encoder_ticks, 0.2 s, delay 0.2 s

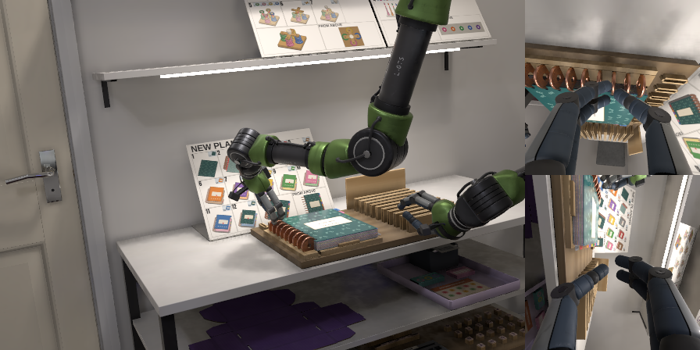R joints -96 -5 85 -51 -89 88, 268 139 902, 99 16 2, -4 18 98, 9, tips 0 -14 145, 12 12 147, -12 12 146. L joints 30 12 83 39 -73 152, 542 360 869, -4 -40 -92, 100 -5 -2, 3, tips 0 10 145, 12 -10 147, -12 -10 146. Torso joints 697. Base. Camera -792 1001 1295, 89 -41 -21, -43 -90 -8
953,1995,3017,1463,1041,3047,9,0,-14,145,12,12,147,-12,12,146,2390,2188,2995,2488,1214,3776,3,0,10,145,12,-10,147,-12,-10,146,697,0,0,2048

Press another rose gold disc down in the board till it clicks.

954,1995,3017,1464,1042,3046,10,0,-14,145,12,12,147,-12,12,146,2425,2117,3075,2497,1183,3753,4,0,11,145,12,-10,147,-12,-10,147,697,0,0,2048
